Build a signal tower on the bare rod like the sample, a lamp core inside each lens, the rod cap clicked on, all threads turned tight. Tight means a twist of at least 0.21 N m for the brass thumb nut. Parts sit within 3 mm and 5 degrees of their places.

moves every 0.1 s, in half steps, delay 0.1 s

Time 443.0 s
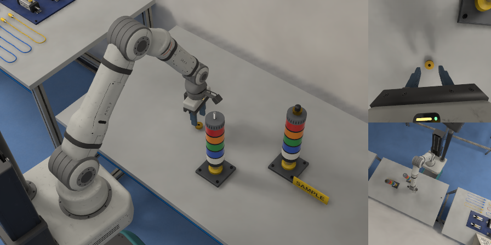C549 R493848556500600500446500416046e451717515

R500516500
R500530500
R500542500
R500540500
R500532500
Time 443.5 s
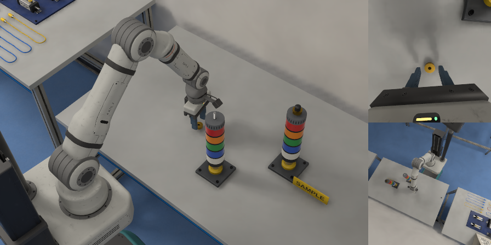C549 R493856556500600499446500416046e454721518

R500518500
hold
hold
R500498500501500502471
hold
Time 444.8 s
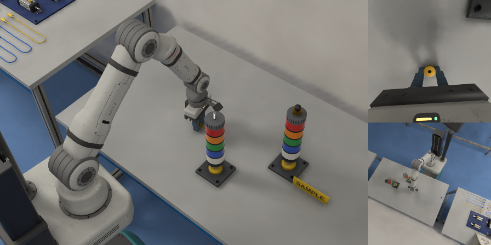C549 R493858556499600500446499416029e455722518

R501448491
R501430483
R502412472
R504402459
R503400451500498500500
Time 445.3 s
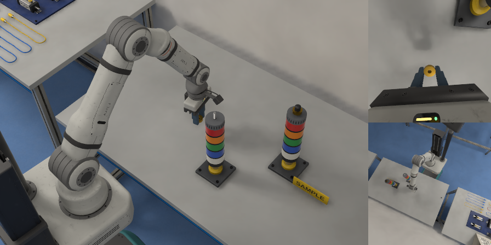C549 R494841552500600500446500416029e448711508

R502402449
R502402449
R504402446498498501500
R504402446
R504402446498498501500
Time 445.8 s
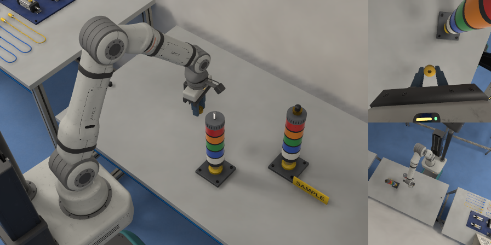C549 R495815538500600500448500415029e435699491

R505404444
R508406441500496500500
R513410437
R517416434498496501500
R520432433498496501500
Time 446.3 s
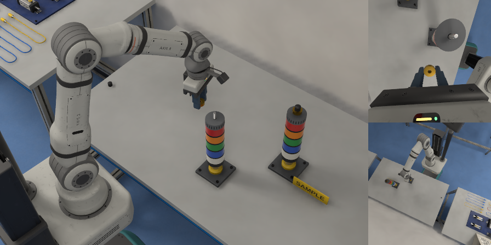C549 R497790523500600501450501414029e423694478

R522448438498494501500
R521468449
R517482463497496499500
R512492477
R506496487500498500500
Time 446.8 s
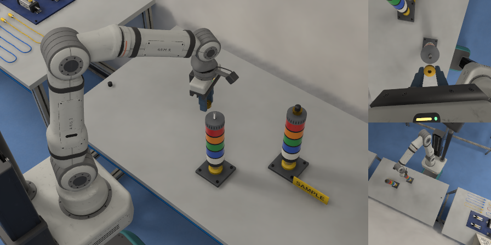C549 R502780510500600500454500411029e420693474

R504500494
hold
hold
hold
hold
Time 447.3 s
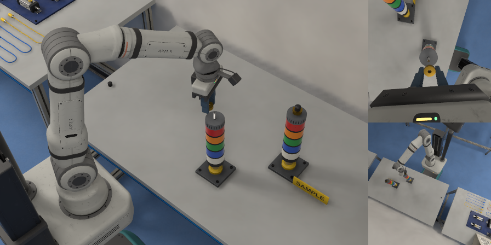C549 R502780508500600500454500411029e420693474

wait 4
R513500494
R524502490
R524504490
R513502494
R505500496
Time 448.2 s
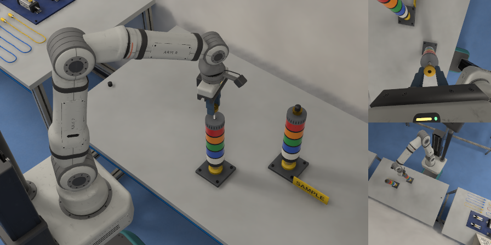C549 R506781507500600500454500411029e423694475

hold
hold
hold
hold
R500502500
R500506500
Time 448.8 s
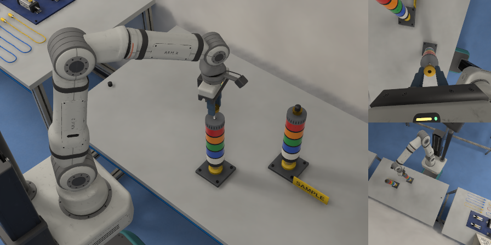C549 R507781507500600500454500411029e424694475

R498510501
R500510500
R500510500
R500512500
R498512501
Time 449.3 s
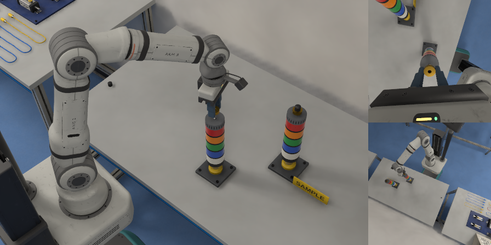C549 R507784507500600500454500411029e425694475

R500512500
R500512500
R500512500
R500510500
R498510501
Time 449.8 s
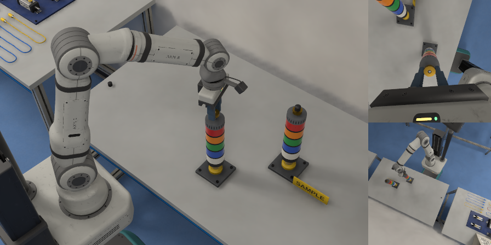C549 R507787507500600500454500411029e426694475

R498512501
R500510500
hold
hold
R498506501500528500500
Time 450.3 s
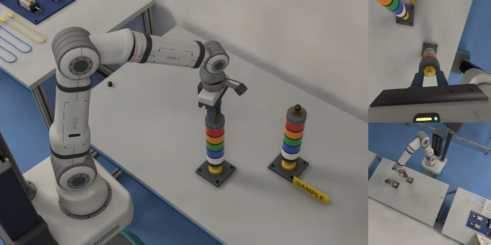C549 R507788506500600500454500411029e426694476

R498506501500558500500
R498506501500584500500
R500506500500600500500
R500506500500608500500
R500506500500610500500
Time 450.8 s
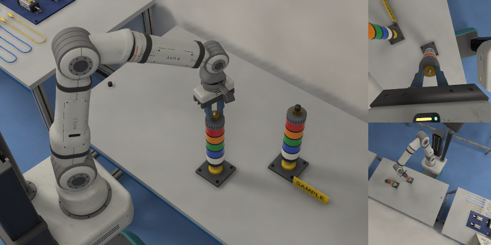C549 R507788507500600500406500465029e426694476

R500506500502612499500
R500506500502612499500
R500506500500612500500
R500506500500610500500
R500506500500610500500
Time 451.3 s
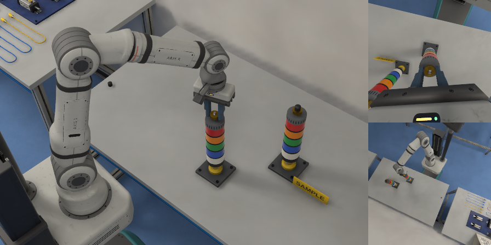C549 R507788507500600500420500559029e426694476

R500506500500612500500
R500506500500612500500
R500506500500610500500
R500506500499610498500
R498506501499612498500
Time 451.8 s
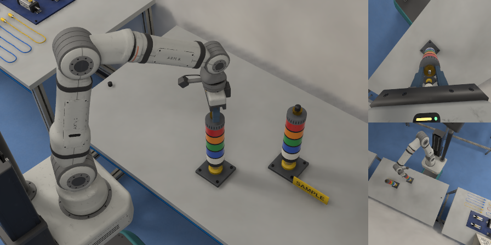C549 R507788506500600500515500599029e426694476

R498506501502612499500
R498506501502612499500
R500506500500610500500
R500506500500610500500
R500506500500612500500
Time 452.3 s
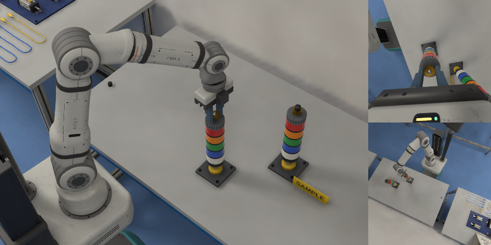C549 R507789506500600500586500550029e426694476

R500504500500612500500
R498504501499610498500
R498506501499610498500
R498504501501612497500
R498504501502610499500
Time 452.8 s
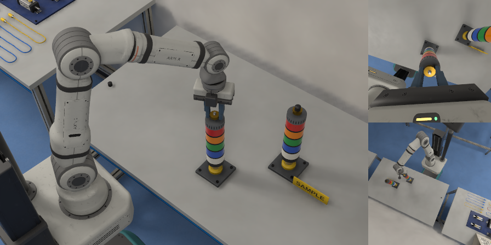C549 R507789506500600500589500455029e426694476

R498504501502594499500
R498504501500574500500
R498504501500544500500
hold
hold
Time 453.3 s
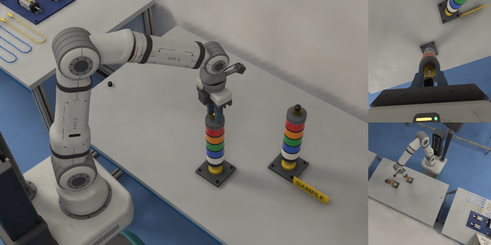C549 R507789506500600500554500416028e426694476

hold
R500500500
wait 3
R500502500500472500510
R498502501500442500507
R498502501498412501500
R500500500498396501500
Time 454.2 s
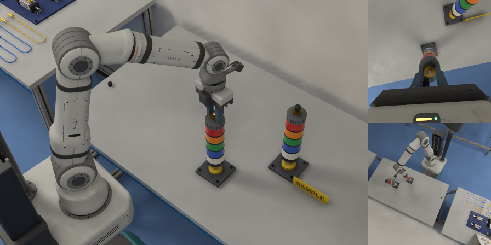C549 R507789507500600500574500433036e426694476

R500498500501388502500
R500500500501386502500
R500500500500384500500
R500500500500384500500
R500500500499386503500
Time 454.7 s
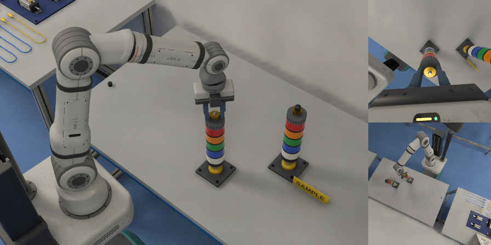C549 R507789507500600500596500528035e426694475

R500500500499386503500
R500500500500386500500
R500498500500386500500
R500500500501386502500
R502500499499386503500
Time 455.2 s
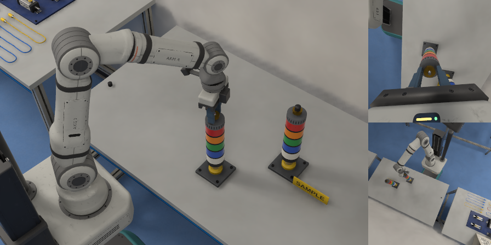C549 R507789507500600500525500597035e426694476

R500500500498386501500
R498500501500384500500
R500500500501384502500
R501500497501386502500
R500500500500386500500
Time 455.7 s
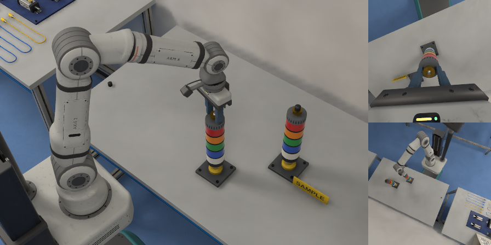C549 R507789507500600500429500571035e426694476

R498500501500386500500
R500498500498386501500
R502500499498386501500
R500500500500386500500
R498500501501386502500
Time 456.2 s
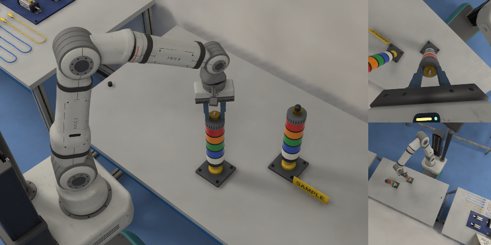C549 R507789507500600500403500476035e426694476

R500500500500386500500
R500500500500384500500
R499500498500384500500
R499498498498388501500
R500500500498404501500
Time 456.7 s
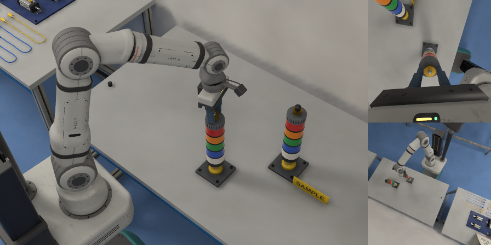C549 R507789506500600500472500404035e426694476

R501500502501428502481
R500500500501484502500
R500500500500542500500
R500500500499584498500
R500500500501604497500
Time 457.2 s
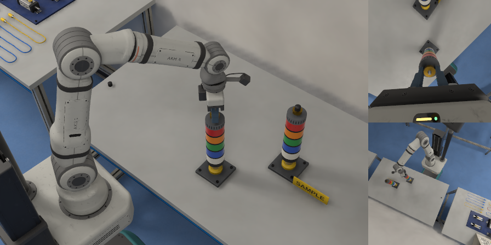C549 R507789506500600500489500401029e426694476

R500500500501614497500
R500500500500616500500
R500500500500616500500
R498500501500614500500
R498500501500614500500
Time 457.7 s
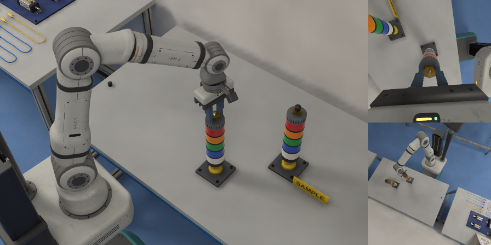C549 R507789506500600500410500457029e426694476

R498500501501614497500
R498500501501616497500
R498500501499616498500
R498500501500614500500
R498500501500614500500
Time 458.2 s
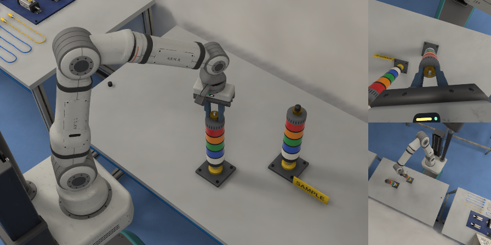C549 R507789506500600500417500556029e426694476

R498500501500616500500
R498500501499616498500
R498500501499614498500
R498500501499614498500
R498500501502614499500
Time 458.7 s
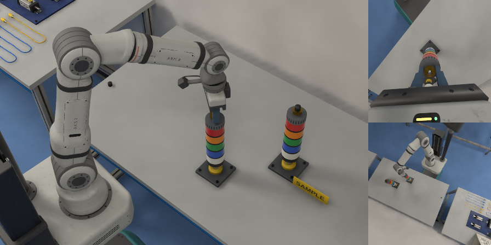C549 R507789506500600500506500600029e426694476

R498500501502614499500
R498500501500616500500
R498500501499616498500
R498500501501614497500
R498500501501614497500
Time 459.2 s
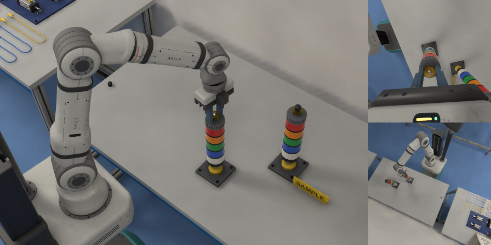C549 R507789506500600500589500546029e426694476

R498500501501614497500
R498500501499616498500
R498500501499616498500
R498498501499612498500
R498498501499596498500
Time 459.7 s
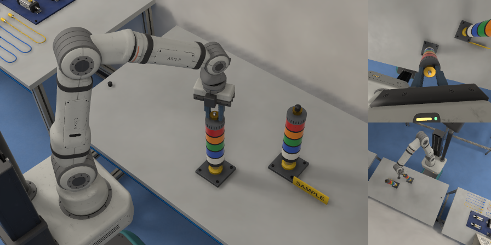C549 R507789506500600500585500447029e426694476

R498498501499576498500
R500498500499544498500
R500498500499518498500
hold
hold
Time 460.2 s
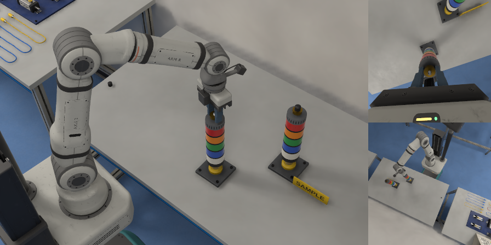C549 R507789506500600500552500415029e426694476

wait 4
R498496501
hold
hold
R498496501500470500510
R498496501500440500507
R498496501500412500500
R500498500498394501500
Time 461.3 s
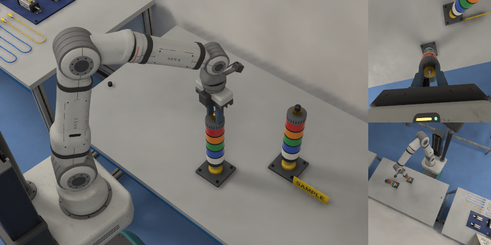C549 R507789507500600500574500432035e426694475

R502502499498386501500
R500502500499386503500
R498500501501386502500
R500498500501386502500
R500500500500386500500
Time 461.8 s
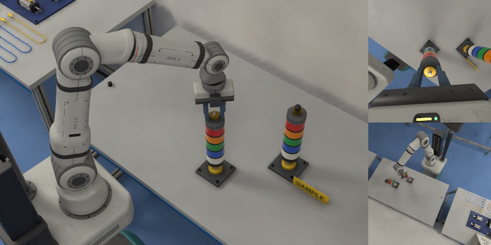C549 R507789507500600500596500528036e426694476

R500500500500384500500
R500500500499384503500
R500498500499386503500
R500500500500386500500
R499500498500386500500
